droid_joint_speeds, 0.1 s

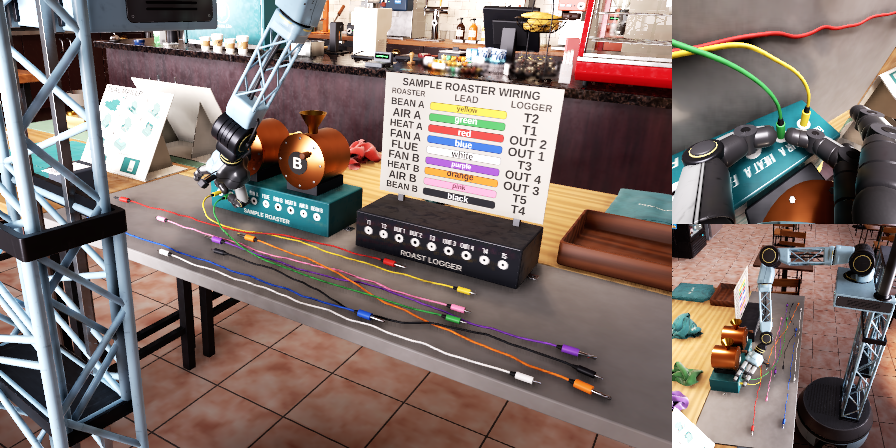R joints 0 91 29 99 -11 -31 -82, 620 393 58, 36 53 -77, -6 83 55, 9, tips 0 -21 160, 30 94 176, 0 11 161, -30 94 176. Torso joints 819. Base. Camera -429 -820 586, 73 58 -36, 63 -78 3

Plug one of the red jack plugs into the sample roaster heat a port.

[0.13, -0.17, -0.02, 0.41, 0.00, -0.20, -0.04, 0.86, 0.000, 0.020, 0.000, 0.000, 0.053, -0.031, 0.000, 0.000, 0.000, 0.000, 0.053, -0.031, -0.002, 0.000, 0.000, 0.00]
